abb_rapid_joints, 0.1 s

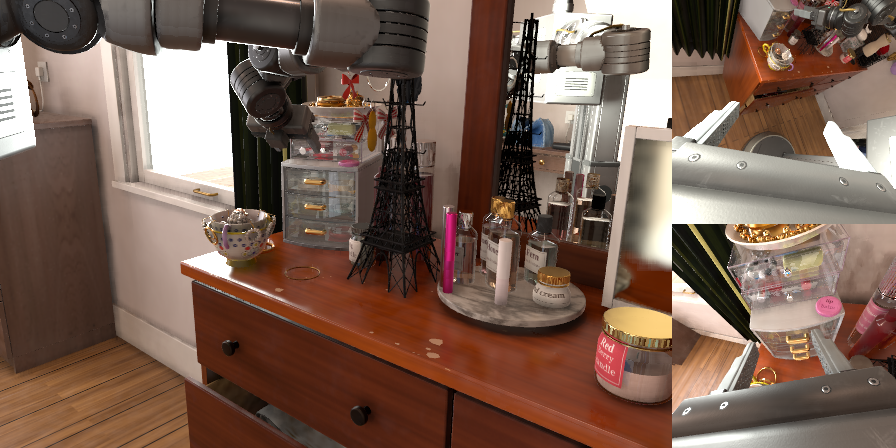R joints 27 83 -36 131 -47 -56 -50, 496 -510 1030, 77 -28 -57, -35 -94 -1, 69. L joints 84 33 -60 114 -66 18 -70, 464 30 1177, -9 -77 -63, -91 -19 36, 110. Torso joints 784. Camera -662 -531 1210, 96 -5 -28, -5 -100 0
T_ROB_R: MoveAbsJ [26.8,83.3,-36.0,130.7,-47.1,-55.8,-49.6], vmax, fine, tool0;
T_ROB_R: g_MoveTo 69.0;
T_ROB_L: MoveAbsJ [84.3,33.3,-60.0,113.7,-66.3,18.4,-70.0], vmax, fine, tool0;
T_ROB_L: g_MoveTo 110.0;
Set_torso [784.2];

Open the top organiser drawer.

T_ROB_R: MoveAbsJ [17.2,81.3,-39.2,124.9,-23.1,-58.9,-67.6], vmax, fine, tool0;
T_ROB_L: MoveAbsJ [84.2,33.3,-60.0,113.6,-66.2,18.5,-70.0], vmax, fine, tool0;
